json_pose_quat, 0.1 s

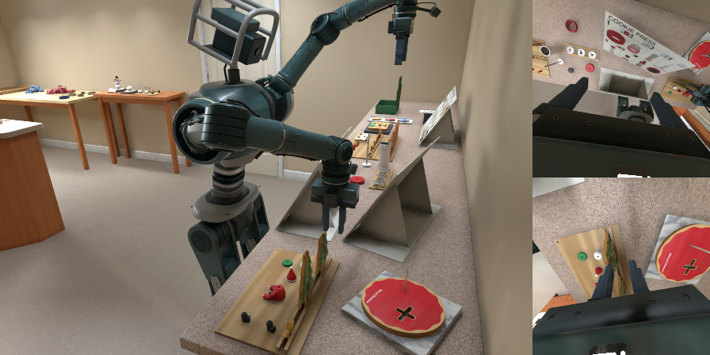R 413 -202 1036, 0 0 -100, 100 1 0, 28. L 490 260 1408, 0 0 -100, 0 -100 0, 110. Base. Camera 617 -1005 1522, -40 83 -39, 90 42 -4
{"right": {"position": [0.413, -0.202, 1.036], "rotation": [0.002, 0.703, 0.711, -0.002], "gripper": 0.028}, "left": {"position": [0.490, 0.260, 1.408], "rotation": [0.000, 1.000, 0.001, 0.000], "gripper": 0.110}, "base": [0.000, 0.000, 0.000]}

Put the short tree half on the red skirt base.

{"right": {"position": [0.395, -0.204, 1.026], "rotation": [0.002, 0.703, 0.712, -0.002]}}
